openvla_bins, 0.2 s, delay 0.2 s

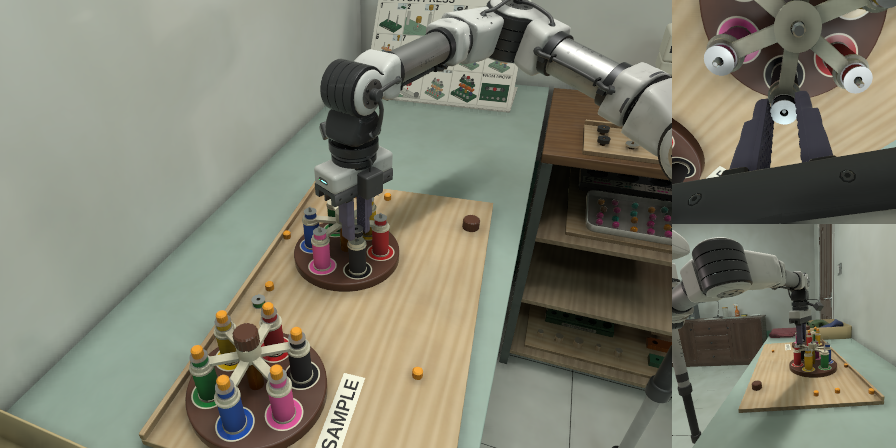R 31 5 784, 5 81 58, 78 -39 49, 20. Base. Camera 576, -5 -81 -58

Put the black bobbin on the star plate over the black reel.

128 129 129 128 128 128 78 128 128 128
